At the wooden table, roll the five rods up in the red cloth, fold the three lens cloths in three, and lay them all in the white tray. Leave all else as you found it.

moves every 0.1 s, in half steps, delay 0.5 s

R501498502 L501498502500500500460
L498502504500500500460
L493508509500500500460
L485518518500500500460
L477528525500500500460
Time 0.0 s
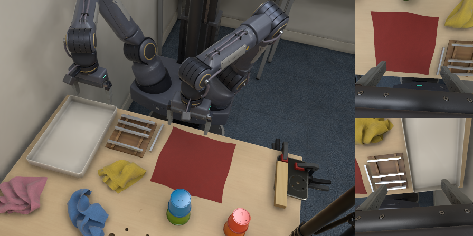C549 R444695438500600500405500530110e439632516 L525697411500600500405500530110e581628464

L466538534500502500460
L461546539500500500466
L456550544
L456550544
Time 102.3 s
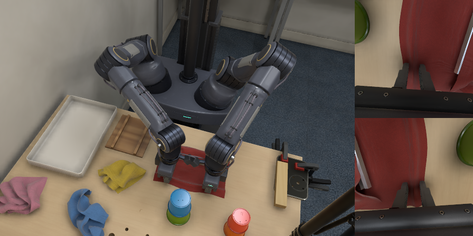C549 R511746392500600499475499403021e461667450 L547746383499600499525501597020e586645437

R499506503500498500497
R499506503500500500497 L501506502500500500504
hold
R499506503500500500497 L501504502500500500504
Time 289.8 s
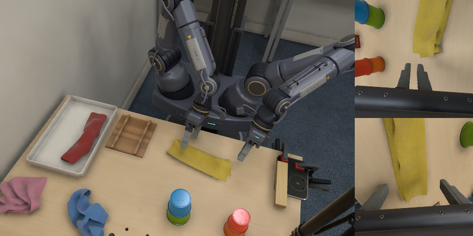C549 R530734421479590462458456421104e509626489 L572722400463587467529545585013e658652460

R519510482522498487500 L502464480529502502500
R517512485522498487500 L502470483529502502500
R515510489522500487500 L502474487529500502500
R510508494519500489500 L499482491524500502500
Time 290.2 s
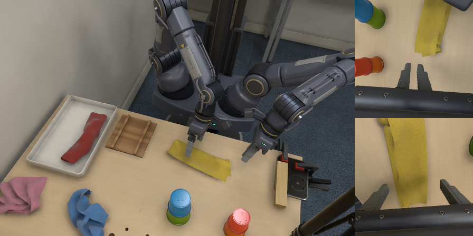C549 R534734416487596477456474414104e505630480 L573714395462591485529527592013e658657451

R508504498512498493500 L500488496516500500500
R504502500507498496500 L499492498509500499500
L500494500503500501500
hold
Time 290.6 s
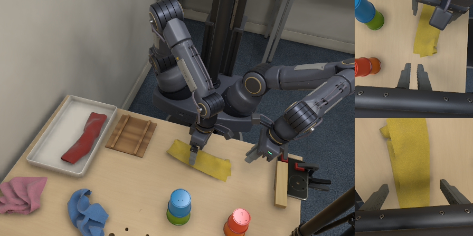C549 R538737412496600494455493411104e503635470 L574708391460591505530507595013e654660441

hold
hold
hold
hold
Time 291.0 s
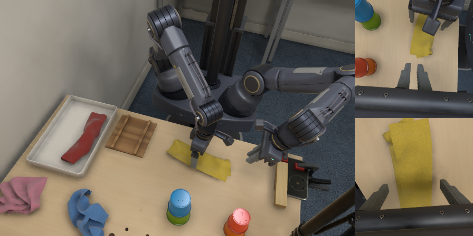C549 R539737412500600500456500410104e502637467 L574706390459590513530500595013e652661438

R497498502
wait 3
R498504501500500500495
R498512501
R498520501
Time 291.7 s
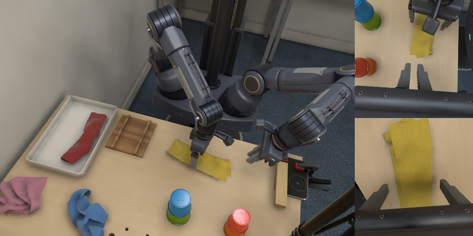C549 R539737412500600500456500410104e502637467 L574706390459590513530500595013e653661438

R499524503
R499526503
R499524503
R499518503
R501512502
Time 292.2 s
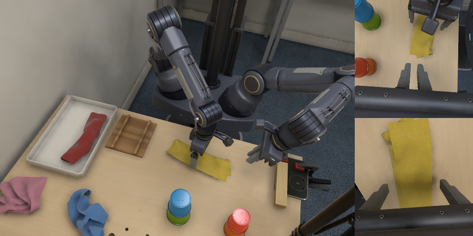C549 R539740412500600500456500410104e502638466 L574706390459590513530500595013e653661438

R498506501
hold
hold
R501498502
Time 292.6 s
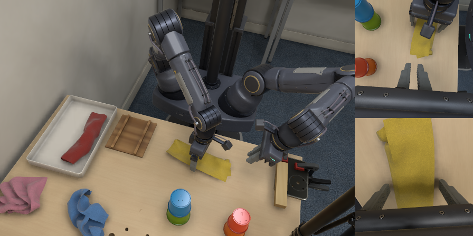C549 R539745412500600500456500410099e503639464 L574706390459590513530500595013e653661438

hold
hold
hold
R501498502
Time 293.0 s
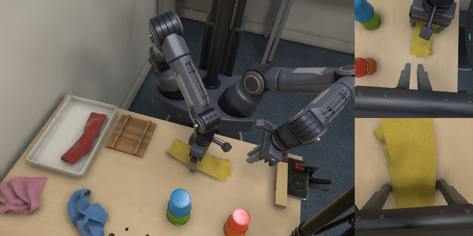C549 R539746412500600500456500410099e503640463 L574706390459590513530500595013e653661438

hold
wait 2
R498500501500502500497
hold
R499498503500500500500
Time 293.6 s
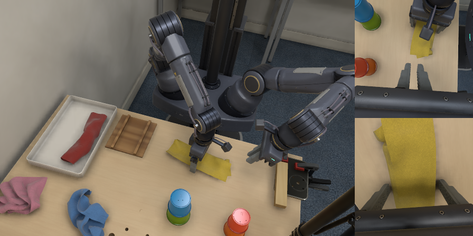C549 R539746412500600500456500410099e503640463 L574706390459590513530500595013e653661438

R499498503500500500497
hold
R498498501500500500497
hold
R499500503500500500497
